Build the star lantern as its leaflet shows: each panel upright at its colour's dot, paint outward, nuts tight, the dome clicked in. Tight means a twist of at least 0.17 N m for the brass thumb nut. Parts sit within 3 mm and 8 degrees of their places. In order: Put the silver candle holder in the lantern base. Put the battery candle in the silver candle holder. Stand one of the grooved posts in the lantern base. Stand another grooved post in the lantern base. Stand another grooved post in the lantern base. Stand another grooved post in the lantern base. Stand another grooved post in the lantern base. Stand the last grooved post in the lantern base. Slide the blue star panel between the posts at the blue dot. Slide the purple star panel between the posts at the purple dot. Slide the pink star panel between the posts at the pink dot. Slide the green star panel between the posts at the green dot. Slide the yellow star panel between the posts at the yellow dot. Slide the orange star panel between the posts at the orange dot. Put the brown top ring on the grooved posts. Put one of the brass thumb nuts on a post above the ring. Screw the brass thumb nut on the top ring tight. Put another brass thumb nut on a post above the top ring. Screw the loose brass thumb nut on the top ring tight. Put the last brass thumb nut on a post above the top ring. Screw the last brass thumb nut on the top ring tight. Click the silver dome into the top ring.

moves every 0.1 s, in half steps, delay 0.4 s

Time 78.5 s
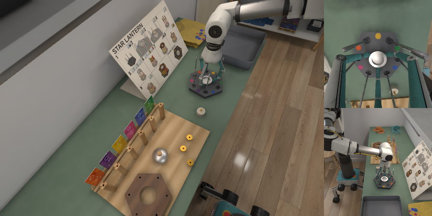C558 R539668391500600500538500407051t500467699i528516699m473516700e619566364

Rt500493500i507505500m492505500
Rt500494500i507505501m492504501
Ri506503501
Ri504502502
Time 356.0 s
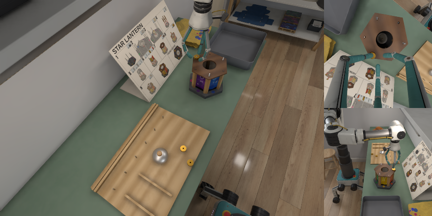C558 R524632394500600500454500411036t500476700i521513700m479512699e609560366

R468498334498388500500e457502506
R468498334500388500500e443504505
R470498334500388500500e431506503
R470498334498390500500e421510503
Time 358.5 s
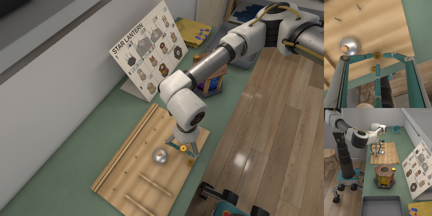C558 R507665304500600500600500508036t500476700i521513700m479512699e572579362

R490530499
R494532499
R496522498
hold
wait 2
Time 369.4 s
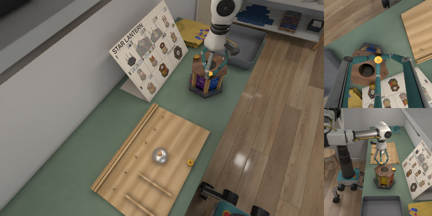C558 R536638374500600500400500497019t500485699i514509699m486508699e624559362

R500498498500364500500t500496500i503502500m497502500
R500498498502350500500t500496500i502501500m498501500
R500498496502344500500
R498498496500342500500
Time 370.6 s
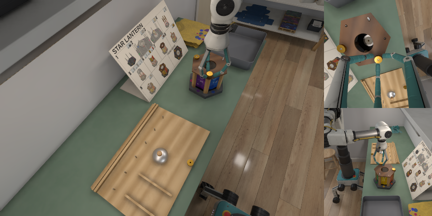C558 R536638374500600500526500403031t500478699i519511700m481511699e624560362

R500496496500344502500
R500498496500344502500
R500498496500344500500
R500498496500342500500
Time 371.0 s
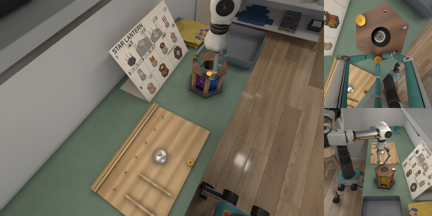C558 R536638374500600500591500459031t500478699i519511700m481511699e624560363

R502496496500342500500
R502496496500342502500
R502496496500344502500
R502498498500344502500
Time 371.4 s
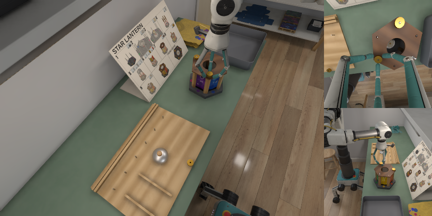C558 R536638374500600500590500544031t500478699i519511700m481511699e624560362

R502498498500344500500
R502498498500342500500e500492502
R500496498500342500500
R500496498500350500500
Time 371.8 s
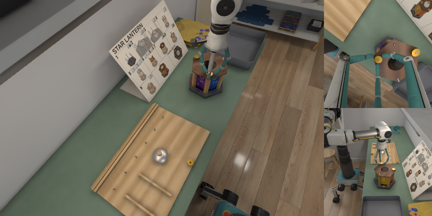C558 R536638374500600500523500597031t500478699i519511700m481511699e624560362

R500498498500392500500
R500498498500440500500
hold
R500496496
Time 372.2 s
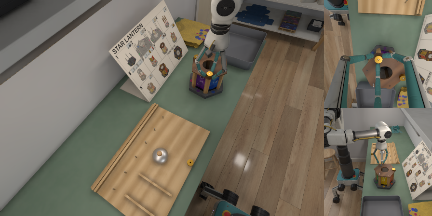C558 R536638374500600500439500579031t500478699i519511700m481511699e624559362

hold
hold
R500496498500502500500t500505500i495497499m504498500
R500496498502504500500
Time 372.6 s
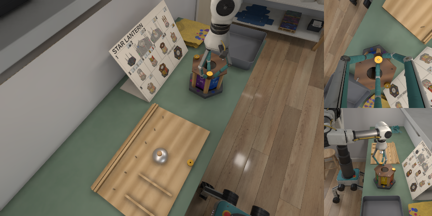C558 R536638374500600500410501543031t500478699i519511700m481511699e624559362

R500496498502506500500t500505500i495497500m504498500
R502498496500516500500t500505500i501500500m504498500
R502498496500554500500t500505500m504498500
R502498496500600500500t500502499i496498498m502499499
R500498496500636500500t500504498i488494497m507495497
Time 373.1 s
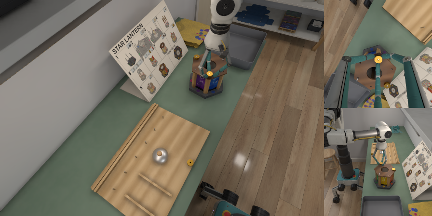C558 R536638374500600500410501543024t500482699i516509699m483509699e624559363

R498498496500652500500t500506497i485494496m509494496
R498498496500656500500i487495496
R498496496502658500500t500508498i486494496m510494497
R500498498502658500500t500509497i485494495m512494496
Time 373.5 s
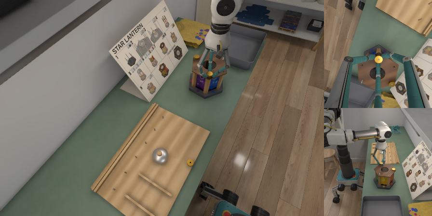C558 R537638374500600500423500564022t500485700i517509699m485509700e624559362

R500498498500658500500t500510497i484493494m513494495
R500498498500658500500
R500496498500658500500i484493495
R500498498500658498500
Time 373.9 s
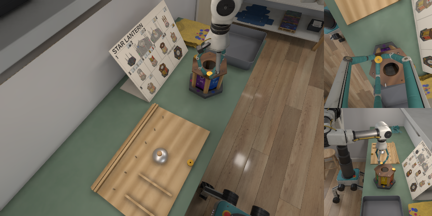C558 R536638374500600500498500600020t500485699i515508699m485508699e624560362

R500498498500658498500
R500498500500658498500e500496502
R502498500500658500500
R502496498502658500500
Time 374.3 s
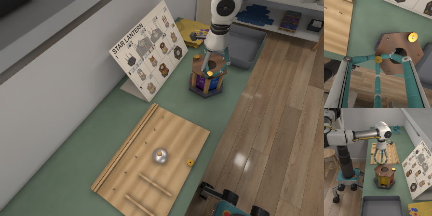C558 R536638373500600500576500564019t500485699i515508699m486507699e624560362

R502498498500658500500m514495495
R502498498500658500500
R502498498500658500500
R502498498500658498500
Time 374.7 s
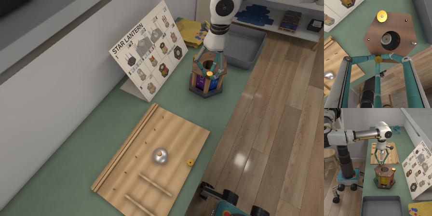C558 R536638374500600500598500481019t500485699i515508699m485507699e624560363

R502498496500658498500
R502498496500658498500
R502498496500658500500
R502498496500658500500e504494500
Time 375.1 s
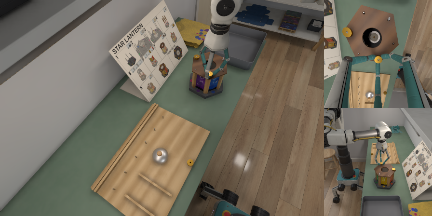C558 R536638374499600500548500412019t500485699i515508699m485508699e625560362

R502498496500658500500
R502496496500658500500
R503498494500650500500
R500498496500608500500
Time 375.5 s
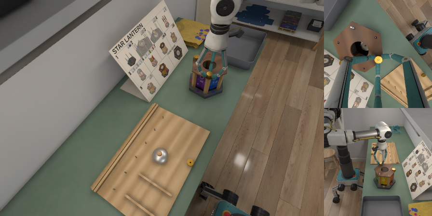C558 R536638374500600500462500408019t500485699i515508699m485508699e624560362

R500498496500560500500t500508497i484494494m515495495
Rt500507498i486495495m513496496
Rt500505499i488496496m511497497
hold
